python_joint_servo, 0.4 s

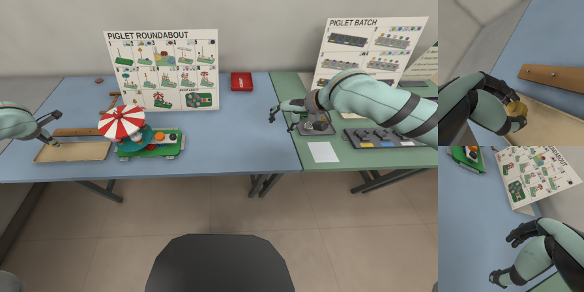R joints 61 73 -48 114 96 -65 27, 514 -195 122, 0 0 -100, 70 71 0, 51, tips 13 8 105, 20 71 105, 5 71 106. L joints 44 94 -56 89 75 -72 113, 478 611 49, 0 0 -100, -40 -92 0, 21, tips 13 -22 104, 20 -55 105, 5 -55 105. Torso joints 191. Base. Head 1 46. Camera 171 3 516, 54 1 -84, 2 -100 0
right.servo_j([1.066, 1.268, -0.832, 1.986, 1.681, -1.138, 0.465])
right.gripper.move(0.051)
right.move_thumb(0.013, 0.008, 0.105)
right.move_index(0.020, 0.071, 0.105)
right.move_middle(0.005, 0.071, 0.106)
left.servo_j([0.767, 1.645, -0.970, 1.562, 1.310, -1.254, 1.973])
left.gripper.move(0.021)
left.move_thumb(0.013, -0.022, 0.104)
left.move_index(0.020, -0.055, 0.105)
left.move_middle(0.005, -0.055, 0.105)
torso.move(0.191)
base.move(0.000, 0.000, 0.000)
head.move(0.017, 0.803)

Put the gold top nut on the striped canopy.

right.gripper.move(0.050)
right.move_thumb(0.012, 0.008, 0.105)
right.move_index(0.020, 0.070, 0.105)
left.servo_j([0.849, 1.705, -0.913, 1.833, 1.381, -1.445, 2.060])
left.gripper.move(0.005)
left.move_thumb(0.013, -0.032, 0.102)
left.move_index(0.019, -0.050, 0.104)
left.move_middle(0.005, -0.050, 0.104)
